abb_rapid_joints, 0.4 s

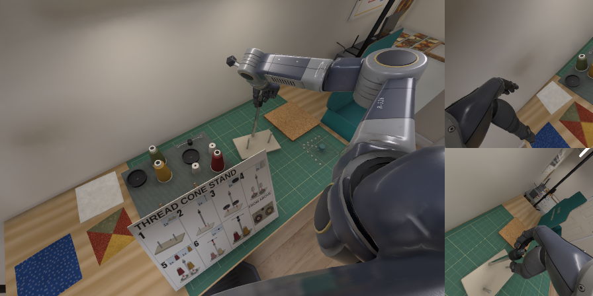R joints 47 91 -105 74 58 -80 100, 583 -394 233, -1 0 -100, 41 -91 0, 31, tips 14 24 125, 24 69 125, 6 70 126, -10 41 58, -22 40 52. L joints 80 69 -55 109 68 -93 14, 443 380 370, 0 0 -100, -100 0 0, 96, tips 15 12 123, 21 -106 124, 4 -106 125, -13 -107 122, -28 -104 102. Torso joints 745. Base. Head -23 54. Camera 101 -28 736, 54 -23 -81, -39 -92 0
T_ROB_R: MoveAbsJ [47.2,91.0,-104.7,74.1,57.8,-80.4,99.9], vmax, fine, tool0;
T_ROB_R: g_MoveTo 30.9;
T_ROB_R: Set_thumb [14.3,23.6,124.6];
T_ROB_R: Set_index [23.8,68.9,125.1];
T_ROB_R: Set_middle [6.3,70.1,125.6];
T_ROB_R: Set_ring [-9.5,40.9,58.4];
T_ROB_R: Set_little [-21.7,40.3,52.4];
T_ROB_L: MoveAbsJ [80.1,69.5,-55.0,108.7,67.6,-92.8,14.1], vmax, fine, tool0;
T_ROB_L: g_MoveTo 96.0;
T_ROB_L: Set_thumb [15.1,12.0,123.1];
T_ROB_L: Set_index [21.1,-105.7,124.2];
T_ROB_L: Set_middle [4.0,-106.2,125.3];
T_ROB_L: Set_ring [-12.5,-106.9,121.5];
T_ROB_L: Set_little [-28.1,-104.4,102.2];
Set_torso [744.6];
Set_base [0.0,0.0,0.0];
Set_head [-22.9,54.3];

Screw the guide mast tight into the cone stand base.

T_ROB_R: MoveAbsJ [61.7,91.1,-105.5,81.7,63.4,-49.4,54.6], vmax, fine, tool0;
T_ROB_R: g_MoveTo 31.8;
T_ROB_R: Set_thumb [14.4,23.3,124.7];
T_ROB_R: Set_index [23.8,70.1,125.0];
T_ROB_R: Set_middle [6.3,70.7,125.6];
T_ROB_R: Set_ring [-9.6,40.7,64.0];
T_ROB_R: Set_little [-21.4,39.7,56.7];
T_ROB_L: MoveAbsJ [80.2,68.7,-55.7,108.8,66.9,-92.3,13.8], vmax, fine, tool0;
Set_torso [749.7];
Set_base [-0.1,-0.1,0.0];
Set_head [-22.7,54.2];
